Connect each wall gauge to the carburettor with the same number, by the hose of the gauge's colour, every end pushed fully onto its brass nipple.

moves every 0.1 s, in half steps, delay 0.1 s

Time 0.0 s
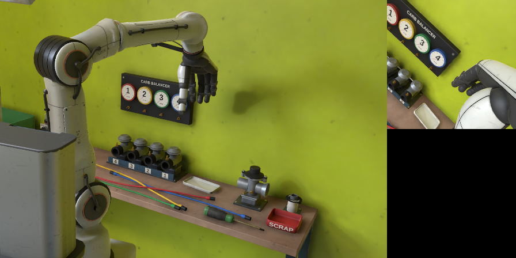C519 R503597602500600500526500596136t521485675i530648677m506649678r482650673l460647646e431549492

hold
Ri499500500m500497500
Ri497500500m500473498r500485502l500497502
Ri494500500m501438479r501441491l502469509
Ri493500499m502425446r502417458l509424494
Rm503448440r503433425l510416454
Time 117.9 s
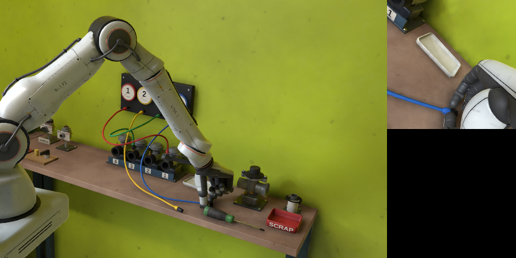C519 R527682588513599495544499590001t524549655i526581657m509562605r486558594l470556585e451539526

R499498498i500494500
Rt500504499i500498498r500500499
Rt501508497i501496496m500500496r500500496l500500497
Rt501512495i501493494m500499495l501500496
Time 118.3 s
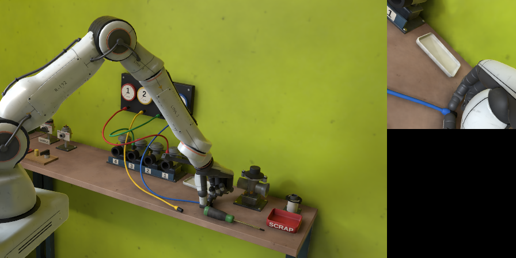C519 R527682588513599495544499590000t524547655i526576657m509562605r486558594l470556585e451539526

Rt501510496i502492495m500500495r500500496l501501496
Rt501510496i502490495m500500495r500500496l501501496
Rm500500495r500500496
Rt501511495i502489494m500500496r500501496l500501497
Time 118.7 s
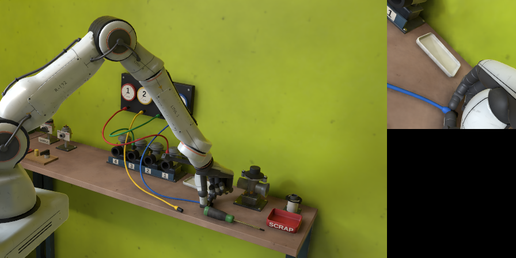C519 R527682588513599495544499590000t525550654i527577656m509562598r486557588l470557579e451539526

R497492499t502519491i503483489m500500496r500501496l500501497
R497484499t503524488i505478485m500500496r499501496l500501497
R496468498502500499500m500501496r499501496l500501497
R495452496504500500500t503524487i504476484m500501497l500501497
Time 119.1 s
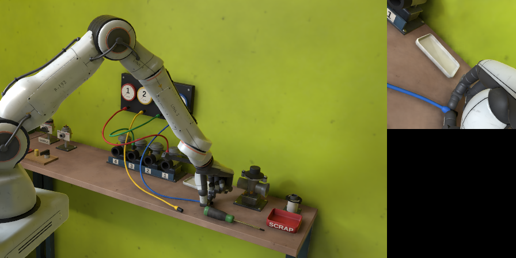C519 R527680588513599495544498590000t525551654i528577657m509562593r486558583l470558575e451538525

R489432493511502503500m500502498r500502498l500501498
R482418490519506507500m500501498
R474406488527508509500
R468402486533508508500r499501499
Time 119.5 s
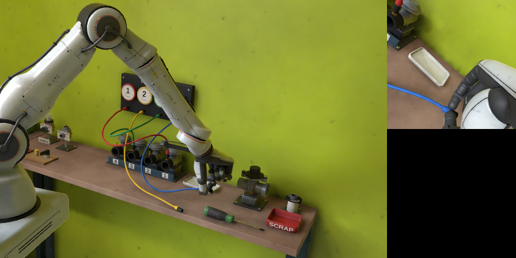C519 R525667588511599504546492589000t525551655i526577657m509564590r486560580l469559573e445530520

R463402490536508509500
R461406493537508510500
R459410502537508510500
R456416508536506509500
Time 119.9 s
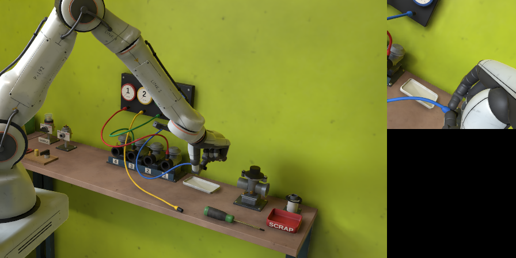C519 R517643587506595532553470579000t525551655i526577657m510564589r485561580l469559573e431519508

R454422516536506509500
R451426523537506510500
R447434532537504510500
R443440541538504509500
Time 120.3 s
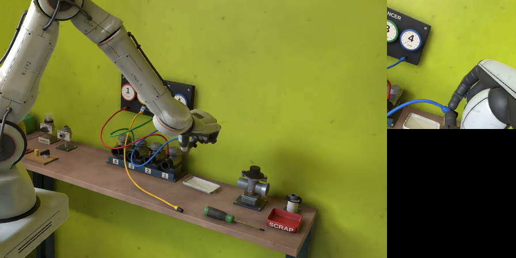C519 R507626592503584555559454566000t525551655i526577657m510564589r485561580l469559573e422514505

R438446552538504509500
R436452557538504512500
R433456564538504512500
R431462568536504513500
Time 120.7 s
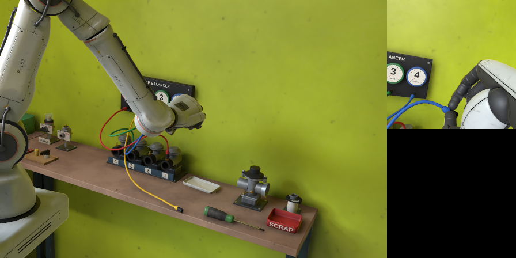C519 R493613604500566575565442550000t525551655i526577657m510564589r485561580l469559573e418513506

R426468571534504514500
R421474571533504515500
R419478568530506515500
R417484567527506514500
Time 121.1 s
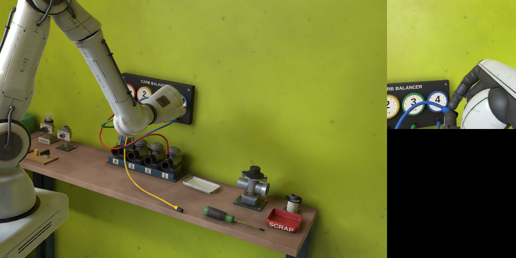C519 R479606618498548588571439535000t525551655i526577657m510564589r485561580l469559573e416513511

R410490564525506515500
R405494560524506516500
R399500554519508516500
R400506547517508516500
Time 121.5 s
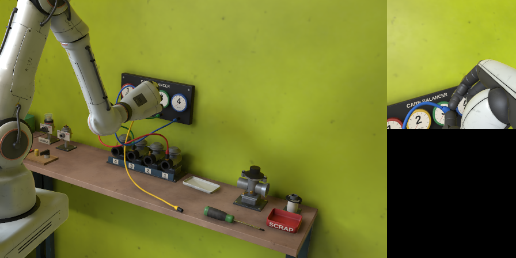C519 R458602634499530596580443519000t525551655i526577657m510564589r485561580l469559573e409516524

R397512539515508517500
R394518534515508517500
R394526529513510518500
R396532526513512518500
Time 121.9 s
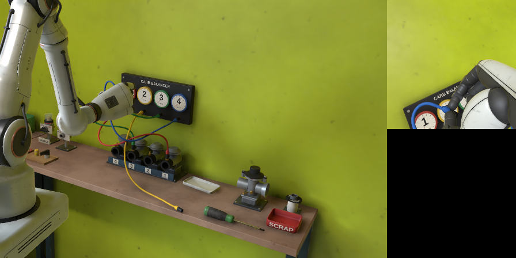C519 R435605642503519598588453507000t525551655i526577657m510564589r485561580l469559573e398520535

R401540522512514521500
R409550520513514522500
R422562522517516525500
R441572522517518525500
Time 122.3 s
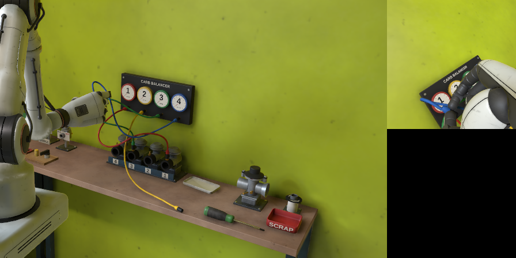C519 R415614647512511599594467493000t525551655i526577657m510564589r485561580l469559573e382530549

R470580523517520525500
R495584522519520524500
R520586521518520522500t503526486
R537584519517520520500
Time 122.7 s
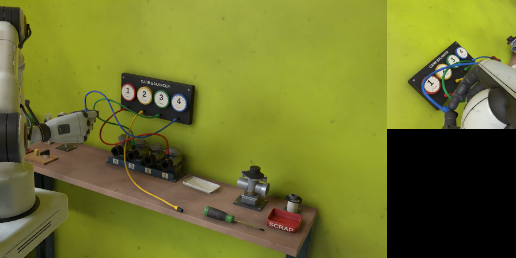C519 R409629651524501597596484476000t525551655i526576657m510564589r485561580l469559573e373543560

R550570517512516516500
R554556512508510509500
R553538510503506505500
R548524510499502503500
